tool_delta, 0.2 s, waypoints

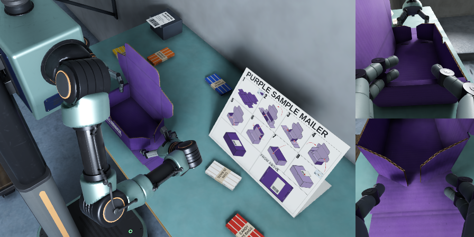R -83 1115 814, -48 62 62, 79 0 61, 93, tips 0 -56 146, 12 55 147, -12 54 147. L -253 1063 1022, 59 34 -73, -80 14 -59, 50, tips 0 34 146, 12 -33 146, -12 -32 146. Base. Camera 1150, 0 77 64, 100 0 0

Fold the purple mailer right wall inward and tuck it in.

R524501531501500500501t500500500i500500500m500500500 L494502502502500502505t500505501i500500500m500499500 B500500500
